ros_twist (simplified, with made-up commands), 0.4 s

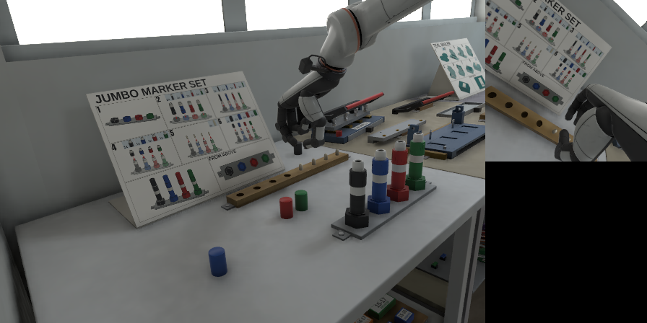R 719 111 925, -1 -1 -100, 98 18 -1, 12, tips 24 42 155, 25 90 157, 9 62 106, -14 57 94, -30 55 85. Base. Camera 60 553 1167, 87 -37 -32, -42 -90 -10

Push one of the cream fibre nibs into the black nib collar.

twist: {linear: {x: 0.001, y: 0.000, z: -0.015}, angular: {x: 0.00, y: 0.00, z: 0.00}}
gripper: {position: 0.010}
thumb: {thumb_x: -0.001, thumb_y: 0.004, thumb_z: -0.002}
index: {index_x: -0.001, index_y: 0.001, index_z: 0.000}
middle: {middle_x: 0.000, middle_y: 0.000, middle_z: 0.000}
ring: {ring_x: 0.000, ring_y: 0.000, ring_z: 0.000}
little: {little_x: 0.002, little_y: -0.001, little_z: 0.001}
cmd_vel: {linear: {x: 0.000, y: 0.000}, angular: {z: 0.000}}
